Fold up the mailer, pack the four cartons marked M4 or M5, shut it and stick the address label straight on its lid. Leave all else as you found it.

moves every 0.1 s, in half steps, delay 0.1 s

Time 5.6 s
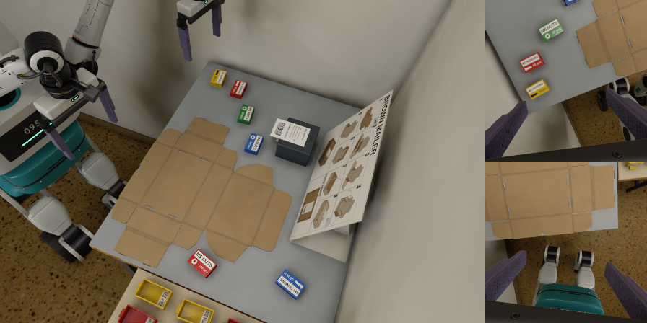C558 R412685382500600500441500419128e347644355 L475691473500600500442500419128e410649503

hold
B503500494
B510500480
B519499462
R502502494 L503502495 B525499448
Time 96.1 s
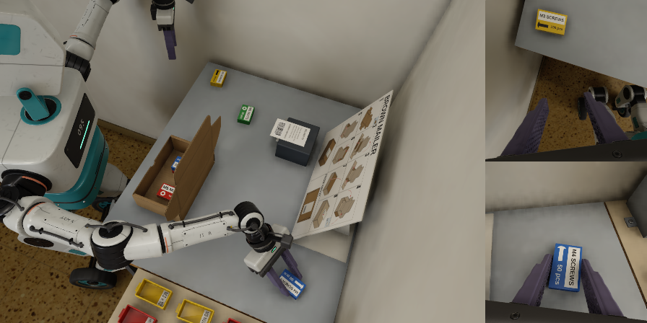C558 R541750308547579461436500423047e437691316 L446715495501600495508495400058e391684535

R500500500500500500497
hold
R500496500500500500497
R500484500
R500466500500500500497
R499444502
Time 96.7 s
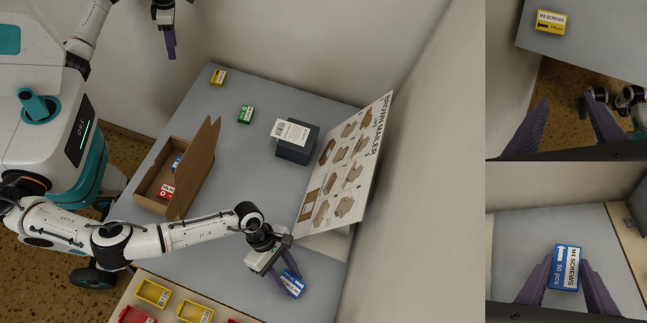C558 R541749308547579461436500423045e436690316 L446715495501600495508495400058e391684535

R499432502
R500454500
R500484500
hold
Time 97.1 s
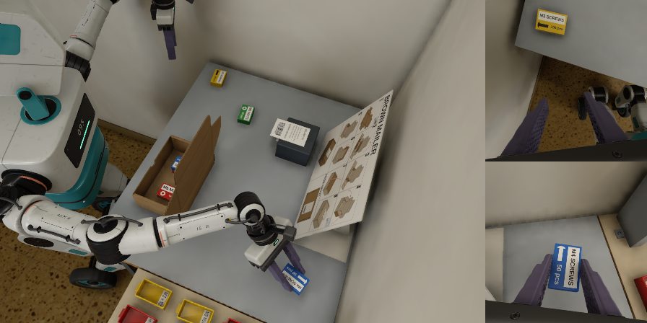C558 R541737308547579461436500423044e436686317 L446715495501600495508495400058e391684535

hold
R493450502e494472507
R482402506
R450398518501496498500
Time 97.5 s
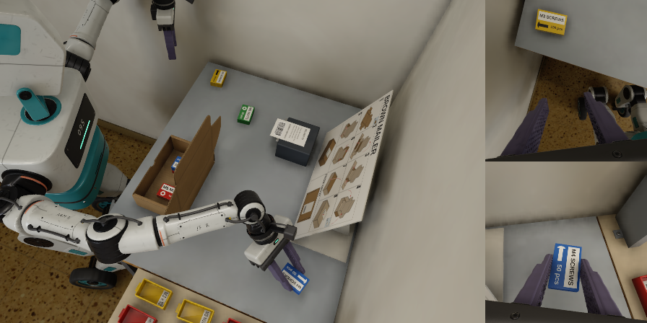C558 R540730309547579460436500423044e434681318 L446715495500600495508495400058e391684535

R421424527500492500500
R403438531500490500500e433444433
R393444536501490502500e429452438
R389448537501490502500e431462447
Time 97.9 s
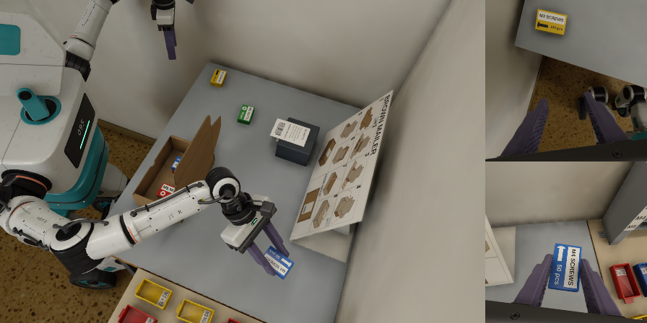C558 R525714314550578463440500420044e424671307 L446715495500600495508495400058e391684535

R389450537499490502500e435468456
R387452539499490502500e440474462
R386454541501490502500e443478466
R384462540501492502500e445484471
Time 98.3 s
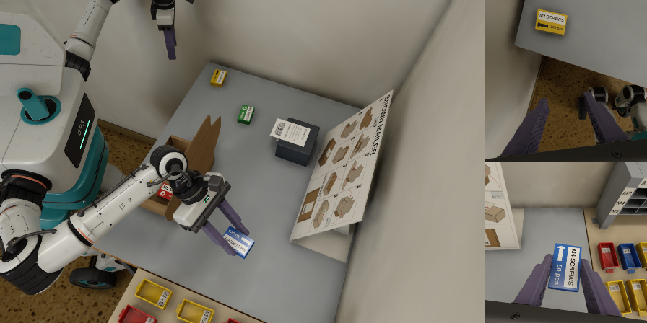C558 R501703323553578467447500415044e409664296 L446715495500600495508495400058e391684535

R384470540501492502500e448488476
R382480541501490502500e450490479
R379488543499490502500e451490481
R379494543499490502500e456490486
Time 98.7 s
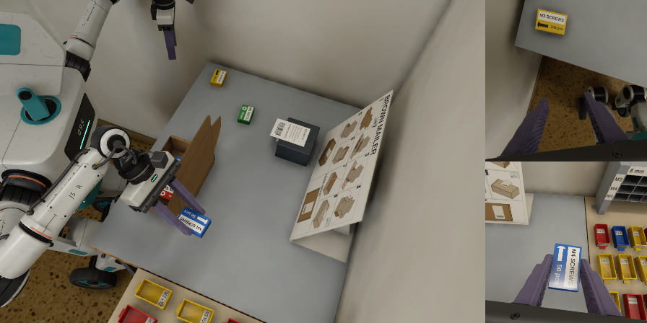C558 R472695333556578472455501411044e394660289 L446716495500600495508495400058e391684535

R381502545501490502500e461488492
R390516556501492502500e472480505
R407530571501494502500e487466528
R446550587
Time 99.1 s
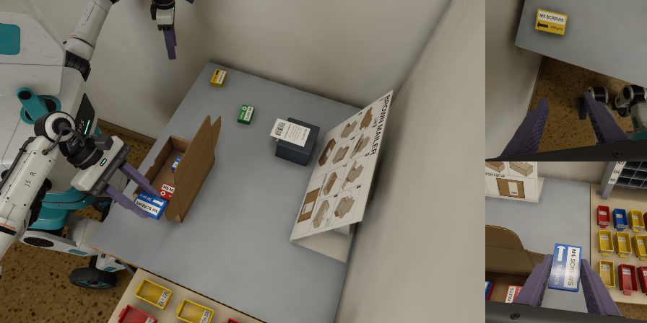C558 R449696342558578476460500408044e388658289 L446715495501600495508495400058e391684535

R489568596
R522578597
R540582591
R542594577501498502500e569490590
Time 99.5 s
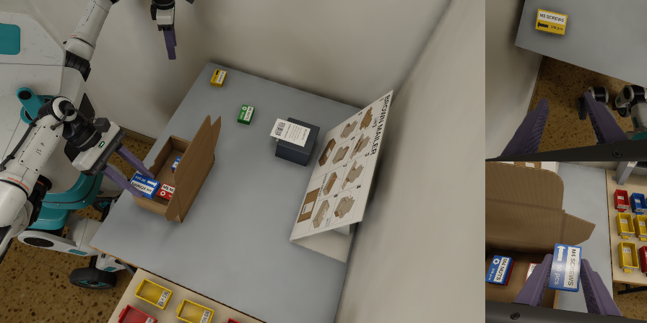C558 R445709362558578476461500408044e396648304 L446716495501600495508495400058e391684535

R536606561
R521602537
R511594515
R503578503
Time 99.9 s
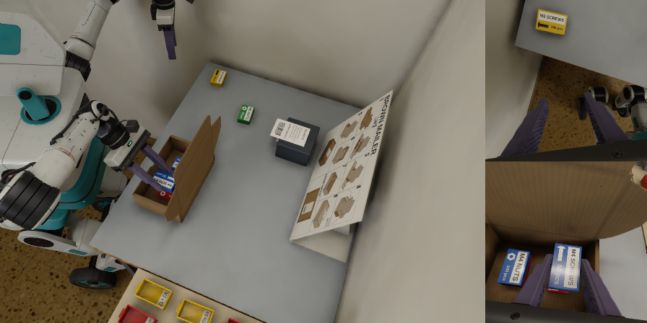C558 R453733375557578476462499408044e413649324 L446716495501600495508495400058e391684535

R502558501
R500536500e513506514
R499518502500500500519
R499506502
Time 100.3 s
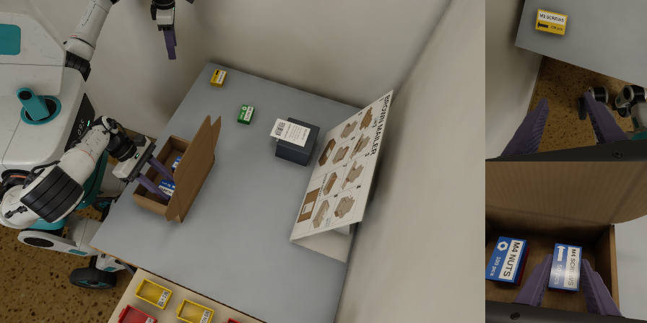C558 R453744375557579476462500408044e417651327 L446715495501600495508495400058e391684535

R500502500
hold
R500498500
R500478500
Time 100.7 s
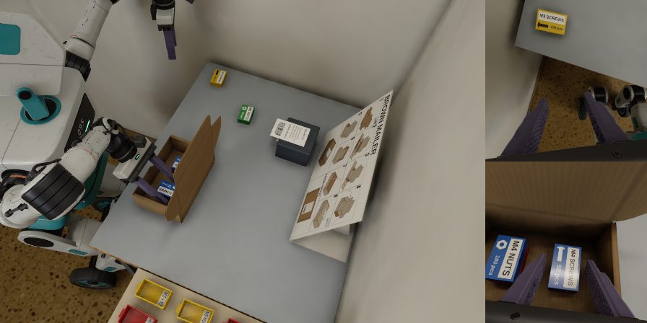C558 R453744375557579476462500408063e417651327 L446715495501600495508495400058e391684535

R500452500
R497424495
R491408487
R475416462
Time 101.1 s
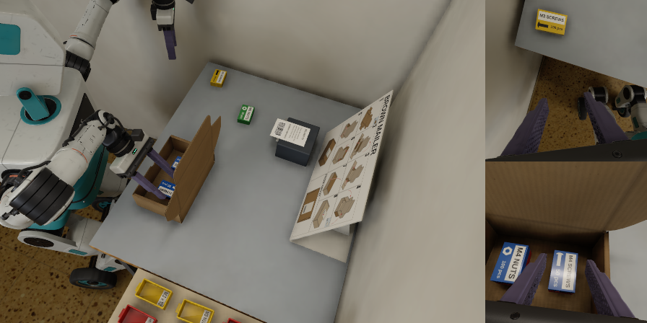C558 R453734374557579476462500408063e413649323 L446716495501600495508495400058e391684535

R457438435501500502500e434500412
R449462418507500514500e434528390
R448480416513500528500e443558378
R447488418519500540500e450578384
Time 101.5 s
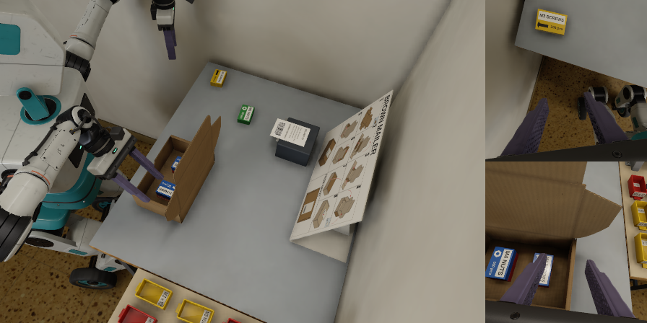C558 R445720362554582479462501407063e399650303 L446716495501600495508495400058e391684535

R447490418521500547500e456586400
R448490420522500549500e462582422
R453492426521500547500e467570444
R460494438517500538500
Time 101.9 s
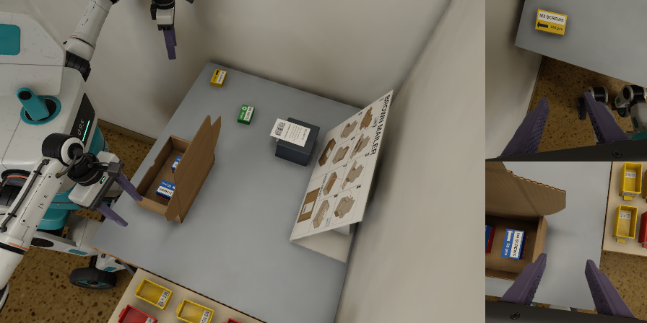C558 R432716342520598497463505407063e386672278 L446715495501600495508495400058e391684535

R467494452513500530500
R480496472506500518500
R494500490
R501502498
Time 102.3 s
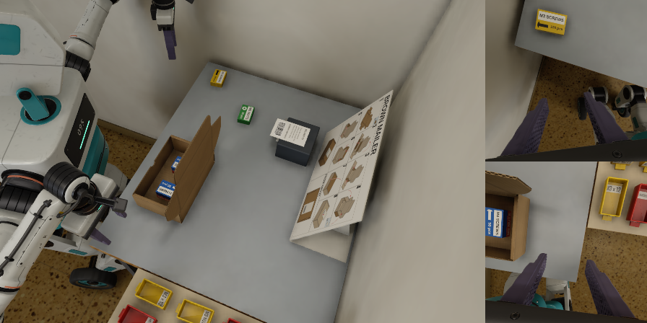C558 R426715334502600506462506408063e384678274 L446715495501600495508495400058e391684535

hold
hold
hold
B498500496
B493500484
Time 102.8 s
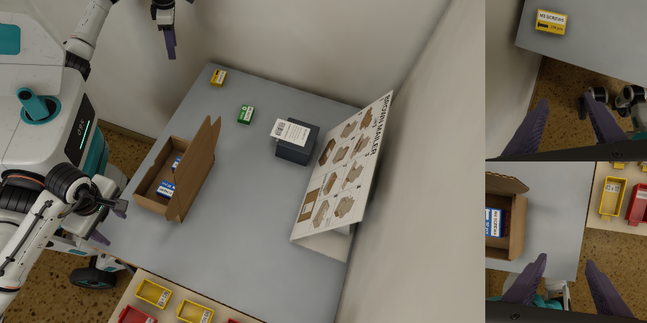C558 R426716334502600505462505408063e383678274 L446716495501600495508495400058e391684535

B485500467
B477501451
R496498499 L499498498 B472502442
L501500498 B471502439
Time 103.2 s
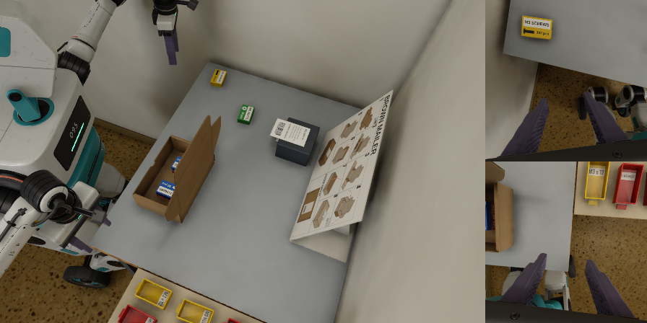C558 R413716328503600505454505412063e366678273 L448716486500600495499495400058e397684532

B473501443
B478501453
B485501468
L501500502 B494500486
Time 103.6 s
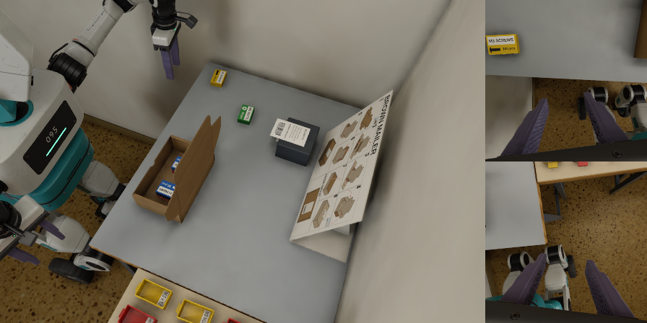C558 R387715320504600504439506421063e331678274 L449715470499600495482495402058e407684524

R504502501 L501500504
hold
L500502500
hold
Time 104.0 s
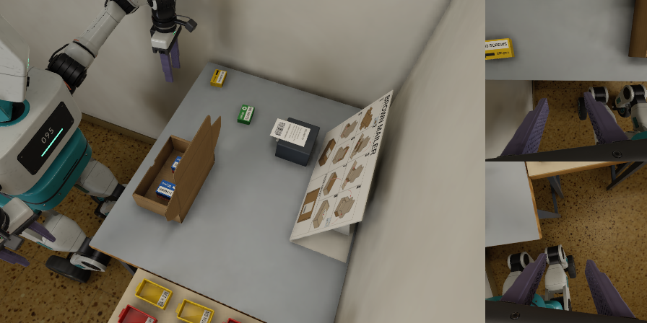C558 R384716320504600504437506422063e326678275 L449715469499600495479495402058e408684523

hold
L500500500
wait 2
L507482456
L514466415499502498500
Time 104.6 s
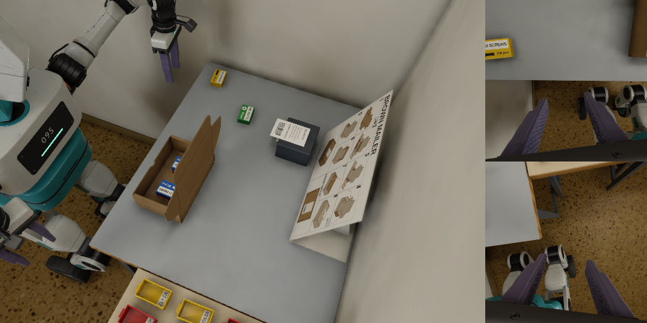C558 R384716320504600504437505422063e326678275 L449715468499600495479495402058e408684523

L517460397500504492500
L517458397498506485531e526440441
L519458395497508481500e520442439
L519458395497510481500e519448437
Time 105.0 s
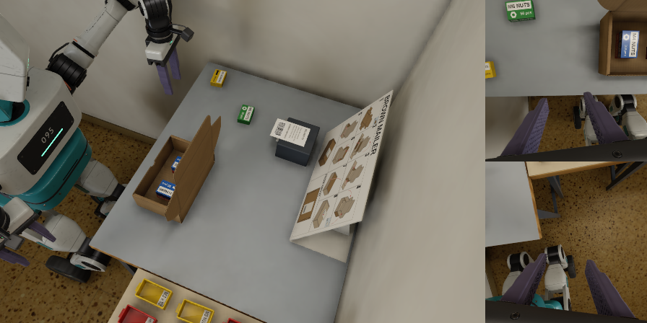C558 R384716320504600504437505422063e326678275 L453705442509599494474496403068e416668507

L517460395496510482500e516454432
L517458397494508482500e512456431
L519458397494508482500e510460428
L519458397497510481500e508462423
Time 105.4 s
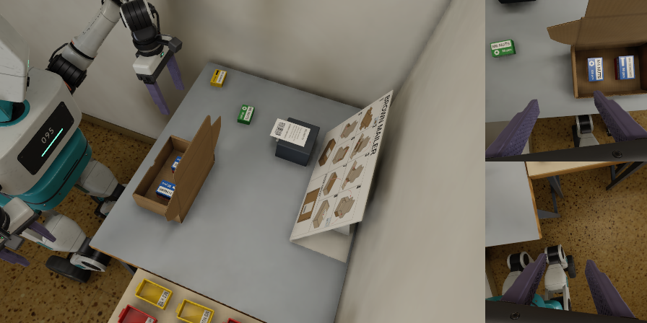C558 R384716320504600504437505422063e326678275 L457696421520598491468498405089e419660495

L519460395496510482500e504466420
L517458395496508484500e501470416
L519458397497504489500e498474404
L521456402
